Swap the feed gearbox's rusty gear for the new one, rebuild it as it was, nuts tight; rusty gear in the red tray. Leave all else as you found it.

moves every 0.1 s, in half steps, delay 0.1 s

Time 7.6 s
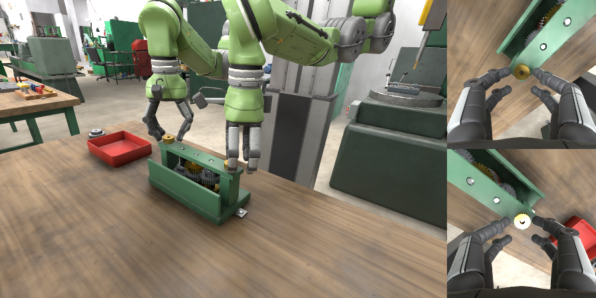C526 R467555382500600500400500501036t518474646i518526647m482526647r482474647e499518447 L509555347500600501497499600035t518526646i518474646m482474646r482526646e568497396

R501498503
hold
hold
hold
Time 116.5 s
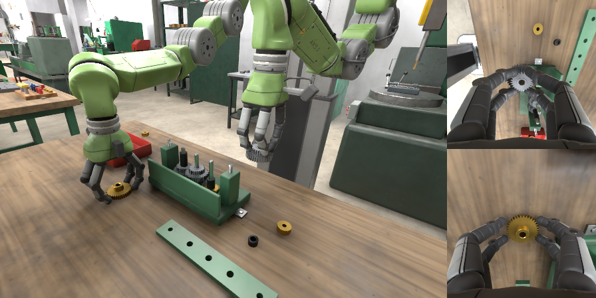C526 R438581358500600500562500578049t518467646i518532646m482533646r482467646e480504422 L516547354500600500438500422009t520512645i518487645m482488645r482513645e571506400

L410496510
L417504509
Rr500500501 L444512506e458496486
Rm500500501 L473518502
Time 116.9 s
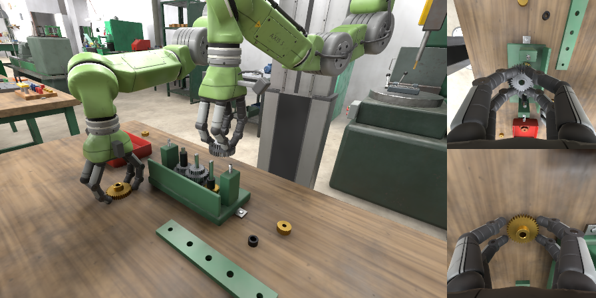C526 R438581358500600500562500578050t518467646i518533646m482533646r482467646e480503422 L497548355501600500438500422009t520512645i518487645m482488645r482513645e559504395

L493512502
Rr500499501
Rm500499500
hold
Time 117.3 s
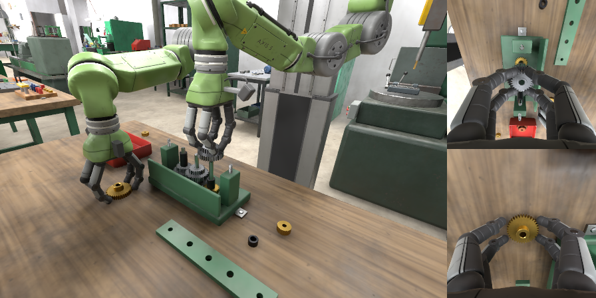C526 R438581358500600500562500578050t518467646i518533646m482533647r482467647e480503422 L494550355500600500438500421009t520512645i518487645m482488645r482513645e558505395

L502500501
L502502501i501522489m501521489r501478489
Rr500499500 L504504501500502500500i501522489m501521490r501478489
L502506501t498486493i501522489m501521490r501478489
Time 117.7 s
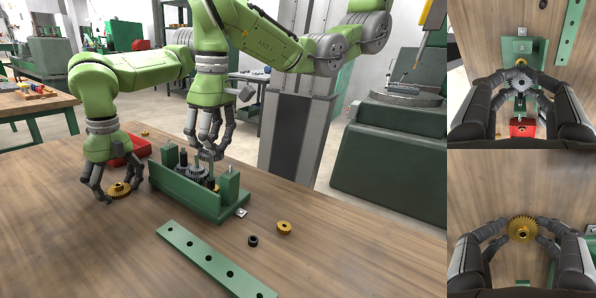C526 R438581358500600500562500578050t518467646i518533646m482533647r482467647e480503422 L495551355500600500438500422009t520512645i518487645m482488645r482513645e559506395

L502508501i501522490m501521490r501477489
L502508501i501522490m501521490r501478489
L502508501i501522489m501521489r501478489
L502508501i502522489m502521489r501478489
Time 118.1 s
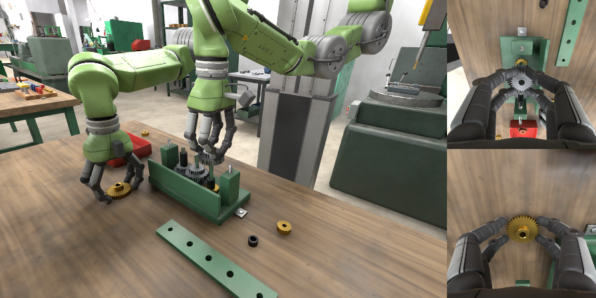C526 R438581358500600500562500578050t518467646i518533646m482533647r482467647e480503422 L495553355500600500437500422009t519512645i518487645m482488645r482513645e559507395

L501508503i502522489m502521489r502478489
L501508503i502522489m502521490r502478489
Rr500499500 L502508501i502522489m502521490r502478489
L502508501i502522489m502521490r502478489
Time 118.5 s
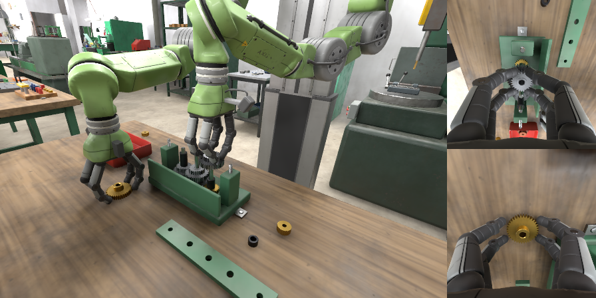C526 R438581358500600500562500578050t518467646i518533646m482533647r482467647e480503422 L495555355500600500437500422009t519512645i518487645m482488645r482513645e559508396

L502508501i502522489m502521490r502478489
L502508501i502522489m502521490r502478489
Rr500499501 L502508501i502522489m502521490r502478489
L502508501i502522489m502521490r502478489
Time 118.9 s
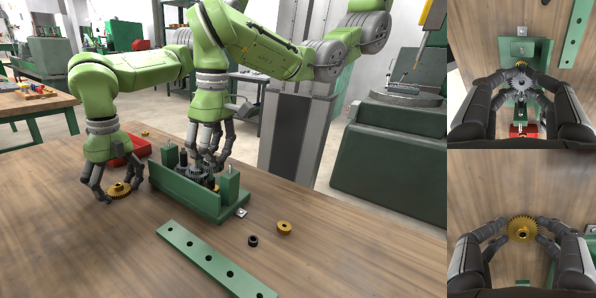C526 R438581358500600500562500578050t518467646i518533646m482533647r482467646e479503422 L495558355500600500437500422009t519512645i518487645m482488645r482513645e559509396

Rm500501500 L502508501i502522489m502521490r502478489
L502508501i502522489m502521490r502478489
L502510501i502522489m502521490r502478489
L502510501i502522489m502521489r502478489
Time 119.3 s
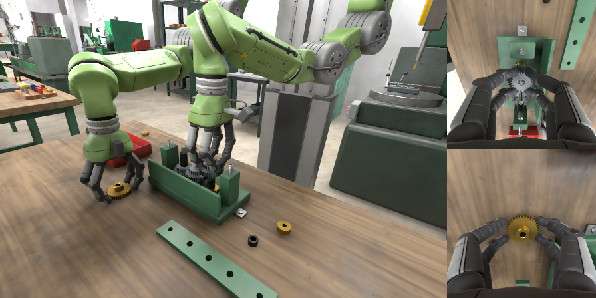C526 R438581358500600500562500578050t518467646i518533646m482533647r482467647e480503422 L495560355500600500437500422009t519512645i518487645m482488645r482513645e560510396

Rr500498500 L502508501i502522489m502521489r502478489
L502508501i502522489m502521490r502478489
L502508501i502522489m502521490r502478489
Rr500498501 L502508501i502522489m502521490r502478489
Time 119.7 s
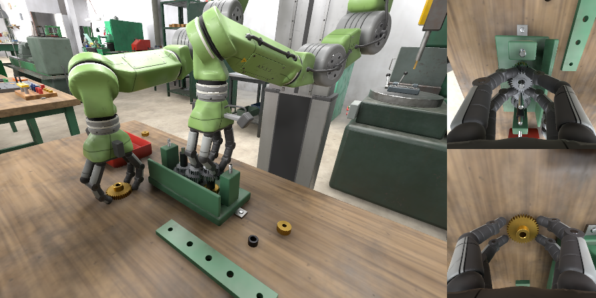C526 R438581358500600500562500578050t518467646i518533646m482533646r482467646e480503422 L495563355500600500437500422009t519512645i518487645m482488645r482513645e560511396

L502508501i502522489m502521490r502478489
Li502522489m502521490r502478489
Li502522489m502521490r502478489
Li502522489m502521490r502478489
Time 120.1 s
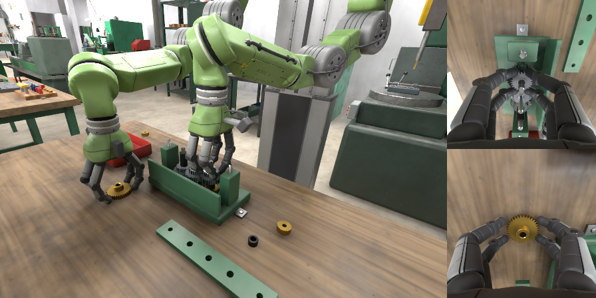C526 R438581358500600500562500578050t518467646i518533646m482533646r482467647e480504422 L495564355500600500437500422009t519512645i518487645m482488645r482513645e560512396

Li502522489m502521490r502478489
Rt500503500i500498500m500497500r500502500 L502500501t499489495i502517492m502516493r502483492
Rt500505500i500492500m500495500r500505500 L502498501t500496499i501506498m501506498r501494498
R504500506i500495500 Lt500501500i500499500m500499500r500501500
Rt500505500i500495500m500495500r500505500 L502496501t500501500i500499500m500499500r500501500
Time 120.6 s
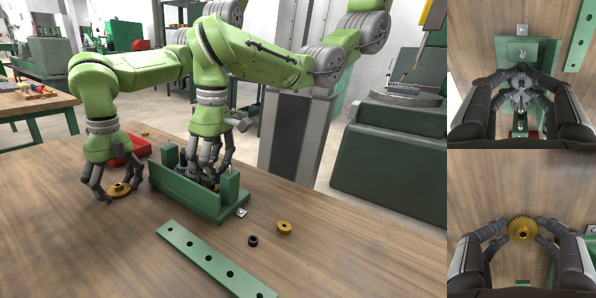C526 R438581358500600500562500578041t518471646i518529646m482530647r482470647e480504423 L495564355500600500437500422012t519513646i518486646m482486646r482514646e560512396

Rt500505500i500502500m500495500r500505500 L502490501t500502500i500499500m500499500r500501500
Rt501500500m500499500r500505500 L501470503t500502499i500499499m500499499r500502499
Rt500501500i500499500m500499500r500501500 L502448501t499505500i500496500m500495500r500505500
Rt500508498i500488497m500488497r500510497 L506440496500506500500t499506500i500495500m500494500r500506500
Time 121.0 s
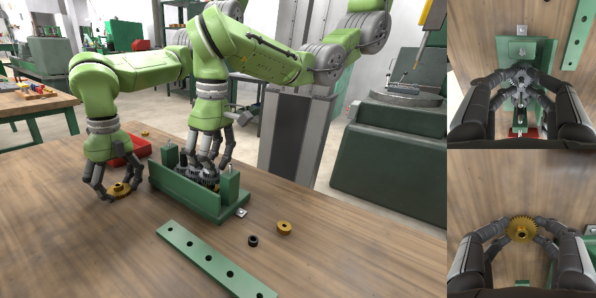C526 R439581358500600500562500578041t519473647i518529646m482529647r482473647e480504423 L495558355500600500437499422017t519517645i518484646m482484646r482517645e559509396

Rt500515495i500477493m500478493r500520493 L514446486501512498500t499505501i500495501m500495501r500505501
Rt500519493i500473491m500472490r500526491 L530464462501516498500
Ri500475491 L546484436500520500500
R502496501i500476492 L554496422500522500500i500499500m500499500
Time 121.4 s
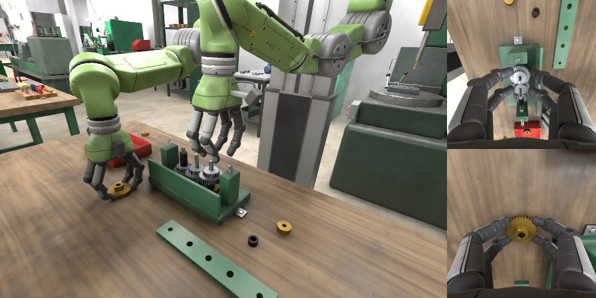C526 R439581359500600500562500578033t519476646i518525646m482526646r482474646e480504423 L501550347500600500429500430026t518521646i518479646m482479646r482521646e561505392

R502490501 L557500419500522500500
R502464501r500525491 L551512430500522500500
R504436501 L543526444498522499500
R512414502 L533554459498522499500
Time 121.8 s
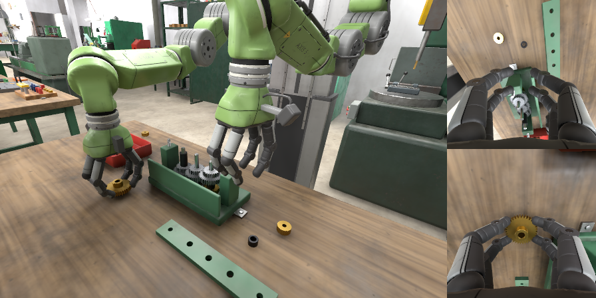C526 R439574358500600500562500578033t519476646i518525646m482526646r482474646e481504424 L511554331500600501418500443027t518522646i518478646m482478646r482521646e564504386

R524408505 L521578474498522499500
R543414504 L512582485497522501500
R562426505 L507572494497522501500
R583440507 L502548501499522502500
